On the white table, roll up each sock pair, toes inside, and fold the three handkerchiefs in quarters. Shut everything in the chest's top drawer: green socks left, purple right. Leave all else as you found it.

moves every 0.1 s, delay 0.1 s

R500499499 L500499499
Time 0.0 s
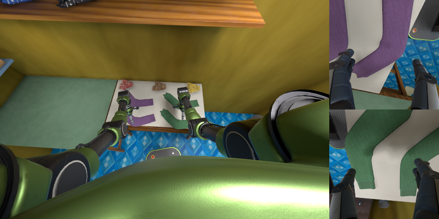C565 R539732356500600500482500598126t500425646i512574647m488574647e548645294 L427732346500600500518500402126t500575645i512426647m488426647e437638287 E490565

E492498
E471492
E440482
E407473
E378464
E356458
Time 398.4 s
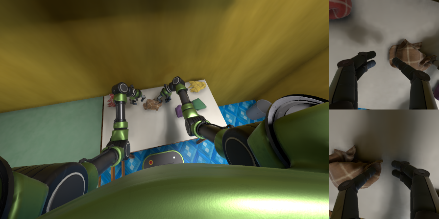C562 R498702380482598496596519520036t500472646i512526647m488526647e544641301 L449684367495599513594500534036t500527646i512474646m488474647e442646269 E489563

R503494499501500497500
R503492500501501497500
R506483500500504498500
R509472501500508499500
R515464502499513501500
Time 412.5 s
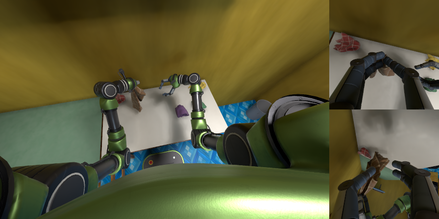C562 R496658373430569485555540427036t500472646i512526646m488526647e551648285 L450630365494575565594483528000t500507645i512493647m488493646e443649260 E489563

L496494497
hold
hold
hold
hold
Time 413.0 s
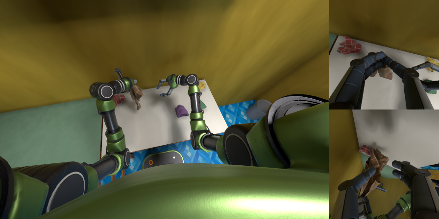C562 R494657372428568485554540426036t500472646i512526646m488526647e551648284 L449628365493574567594483529000t500507645i512493647m488493646e443649259 E489563

hold
L501499499
hold
hold
hold
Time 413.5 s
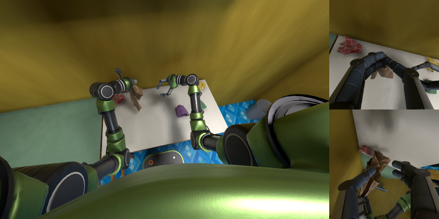C562 R494657372428568485554540426036t500472646i512526646m488526647e551648284 L449628365493574567594483529000t500507645i512493647m488493646e443649259 E489563

hold
L500500499
hold
hold
hold
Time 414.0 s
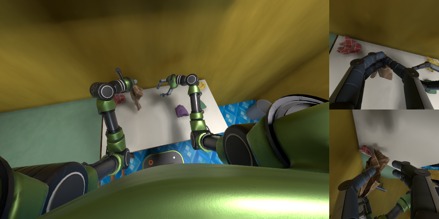C562 R494657372428568485554540426036t500472646i512526646m488526647e551648284 L449628365493574567594483529000t500507645i512493647m488493646e443649259 E489563

hold
hold
hold
hold
hold
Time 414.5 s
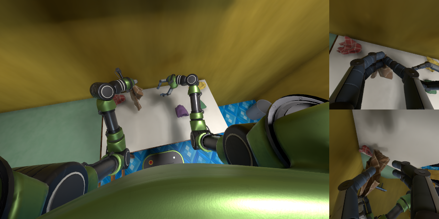C562 R494657372428568485554540426036t500472646i512526646m488526647e551648284 L449628365493574567594483529000t500507645i512493647m488493646e443649259 E489563

hold
hold
hold
hold
hold
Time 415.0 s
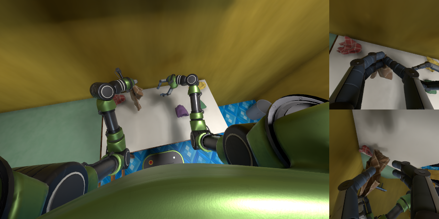C562 R494657372428568485554540426036t500472646i512526646m488526647e551648284 L449628365493574567594483529000t500507645i512493647m488493646e443649259 E489563

hold
hold
hold
hold
hold
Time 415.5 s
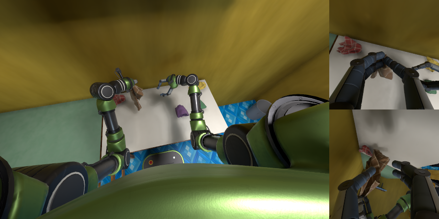C562 R494657372428568485554540426036t500472646i512526646m488526647e551648284 L449628365493574567594483529000t500507645i512493647m488493646e443649259 E489563

hold
R498500499499499500500t500495500i500506500m500506500 L501499497500498499500
R496499500498497499500t500486500i500515500m500514500 L501500495500495499500
R492499500496495498500t500479500i500521500m500521500 L502501491500491498500
R489498501494493497500 L502502489500488498500
R487498501492491497500 L503501487500485497500
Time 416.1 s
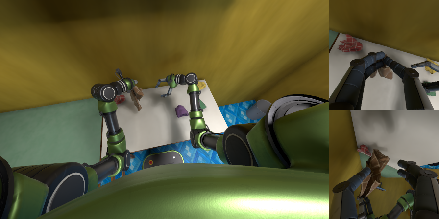C562 R492657372430569479558537427073t500454646i512544647m488544647e550647288 L449629363489574566591481536000t500507645i512493647m488493646e444650257 E489563

R486498502492490497500 L503502486500483497500
R486499502491489496500 L503502485500482497500
R486498502491489496500 L503502485500482497500
R486498502491489496500 L503502485500482497500
R486498502492489496500 L503502485500482497500
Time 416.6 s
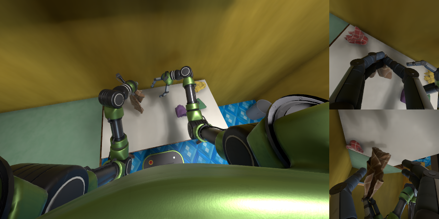C562 R486657373438568461570525433080t500451646i512547646m488548647e547643300 L450630357477575562579478557000t500507645i512493647m488493646e446651250 E489563

R485498502492489496500 L503502485500482497500
R485498502492489496500 L503502485500482497500
R485499502491489496500 L503502485500482497500
R485499501491489497500 L503503485500482497500
R485499501491490497500 L503502485500482497500
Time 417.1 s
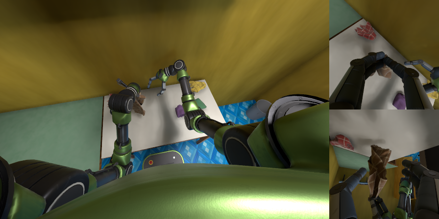C562 R481656374449565444580513442080t500451646i512547646m488548647e542636311 L451631352465576554562475575000t500507645i512493647m488493646e447651246 E489563

R485498501491490496500 L503502485499483497500
R485498501492490496500 L503502485499483497500
R486498502492490496500 L503502486499484497500
R489499501494492497500 L502502489500486498500
R492499500495494498500 L502501491500489499500
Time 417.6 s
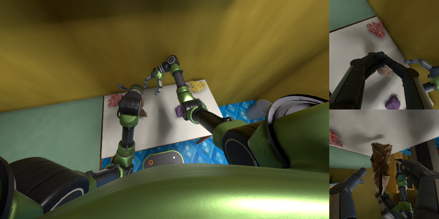C562 R475656374462560429589502454080t500451646i512547646m488548647e536626321 L452632346456579544540474588000t500507645i512493647m488493646e448651245 E489563

R496499499
R498499499
R499499499500499500500
hold
hold
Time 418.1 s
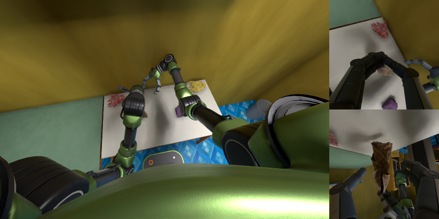C562 R474656374464559427590500456080t500451646i512547646m488548647e534624324 L452632345455579542537473589000t500507645i512493647m488493646e448651246 E489563

R500499499
hold
hold
hold
hold
hold
